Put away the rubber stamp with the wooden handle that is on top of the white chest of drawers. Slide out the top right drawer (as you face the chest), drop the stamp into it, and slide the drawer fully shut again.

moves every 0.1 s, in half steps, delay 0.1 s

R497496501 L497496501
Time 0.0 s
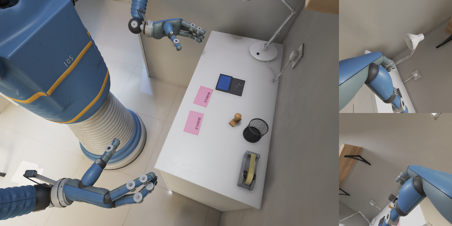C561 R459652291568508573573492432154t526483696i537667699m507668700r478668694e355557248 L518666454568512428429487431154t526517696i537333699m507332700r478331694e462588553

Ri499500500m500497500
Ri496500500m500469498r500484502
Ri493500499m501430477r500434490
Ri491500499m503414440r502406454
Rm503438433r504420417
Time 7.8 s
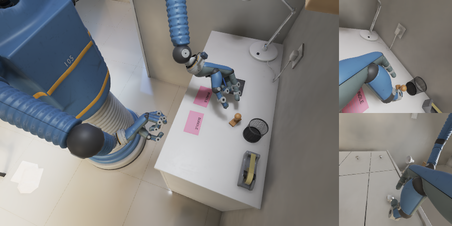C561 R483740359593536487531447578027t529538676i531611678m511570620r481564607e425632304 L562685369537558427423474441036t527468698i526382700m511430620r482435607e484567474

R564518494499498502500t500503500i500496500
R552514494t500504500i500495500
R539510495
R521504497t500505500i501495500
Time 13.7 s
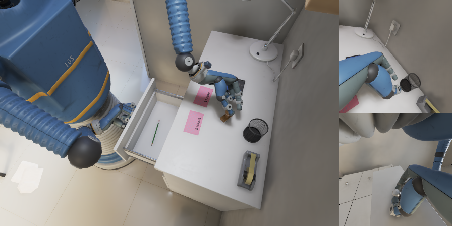C561 R439745380587549498531447579013t530547676i532599679m511572602r481569590e417649299 L564685359536558427422475442025t527460698i528389700m511430619r482435605e484569465

L483492522
L481492521
L481492521
L481494521502500501500
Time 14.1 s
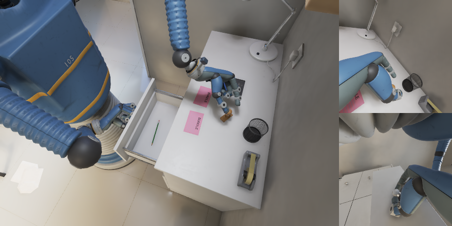C561 R439745380587549498531447579013t530547676i532599679m511572602r481569590e417649299 L561684363536558427422475442034t526467698i526383700m511431620r482435606e484567469

L483498522
L481502521502498501500
L481504521
L482508520t500499500
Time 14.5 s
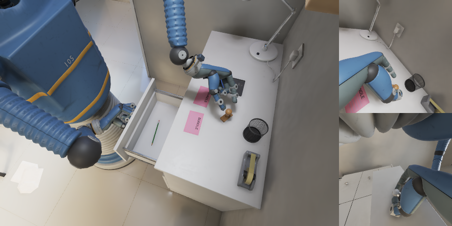C561 R439745380587549498531447579013t530547676i532599679m511572602r481569590e417649299 L558684367536558428423475441034t526467698i526383700m511431620r482435606e484566472

L488516511502500501500
L496526495
L504532479t500498500i501504499
L509534468t500495500i501507499m500500497r500500498
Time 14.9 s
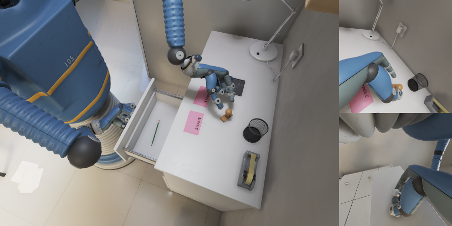C561 R439745380587549498531447579013t530547676i532599679m511572602r481569590e417648299 L556688368536559428423475441033t526466698i526383700m511431620r482435606e485569470

L513530466i501506500m500499500r500500501
L511526469t500496500r500500501
L510518478t500497500i500504500
Lt500497500i500505500
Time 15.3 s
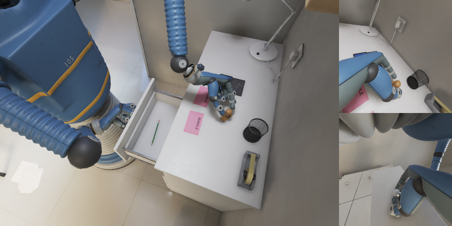C561 R439745380587549498531447579013t530547676i532599679m511572602r481569590e417648299 L559695362536559428423475441026t527461698i528389700m511430619r482435607e486574464

L499498497t500497500i500505500
Lt500497500i501505500
Lt500497500i501505500
Lt500497500i501505500
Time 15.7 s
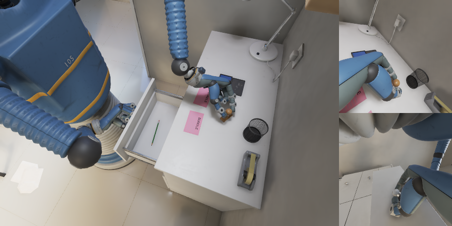C561 R439745380587549498531447579013t530547676i532599679m511572602r481569590e417649299 L560695362536559428423475441019t527458698i528395700m511430619r482435607e486575464

Lt500497500i500505500
Lt500497500i500505500
Lt499496500i500505500
Lt499500500i500501500
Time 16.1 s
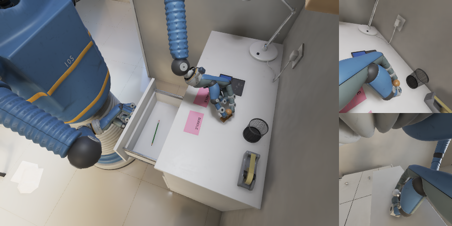C561 R439745380587549498531447579013t530547676i532599679m511572602r481569590e417649299 L560695362536559428423475441014t527455698i529401700m511430619r482435607e486575464

L494492501t500497499i501504498m500500499r500500498
L492484502t500493498i501508497m500501495r500500495
L488472504t501490498i501510497
L484458506t501490498m500501495r500500495
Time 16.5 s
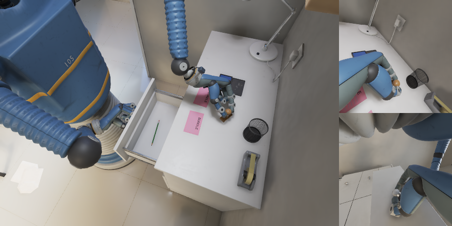C561 R439745380587549498531447579013t530547676i532599679m511572602r481569590e417649299 L559694362536559428423475441012t526454698i529403699m511430617r482435603e485573464

L483456508m500500495r500500495
L484462506m500500495e496482509
L489474502m500500495r500499496e498494503
L493486500m500500495r500499496e499500497
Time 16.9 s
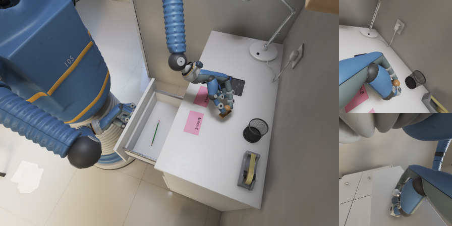C561 R439745380587549498531447579013t530547676i532599679m511572602r481569590e417649299 L557687363537559428423475441012t526454698i529403700m511430610r482435598e484568467

Le502508494
Lm500500495r500499496
hold
Lm500499496r500499497
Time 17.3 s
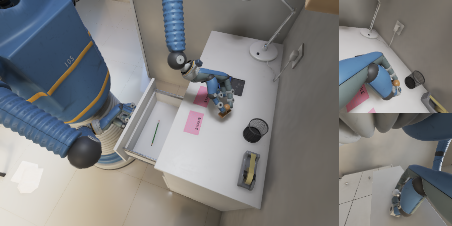C561 R439745380587549498531447579013t530547676i532599679m511572602r481569590e417649299 L556687363536559428423475441012t526454698i529403700m511430605r482434593e484567467

L489494502m500498497r500498498
L478494505502500501500
L457490510
L435488515502502504500
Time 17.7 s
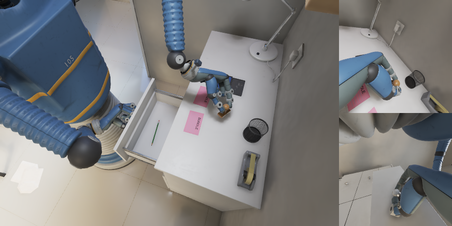C561 R439745380587549498531447579013t530547676i532599679m511572602r481569590e417649299 L554686364536560428423475441013t526454698i529403700m511428601r482432591e483566467

L410488520503502507500
L393486525504502508500
L381484527504502508500
L376486529506502509500
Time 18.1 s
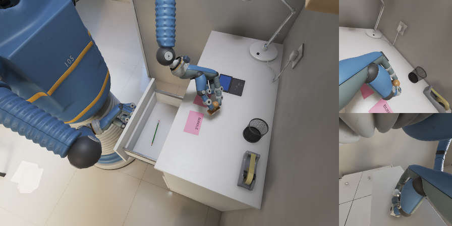C561 R439745380587549498531447579013t530547676i532599679m511572602r481569590e417649299 L538685368534562429424474441013t526454698i529403700m511428601r482431591e481559470

L376488529506504509500e488474507
R486494507501498503500 L377492527506504509500
L383496526504504508500t502490498
L392500522504502508500
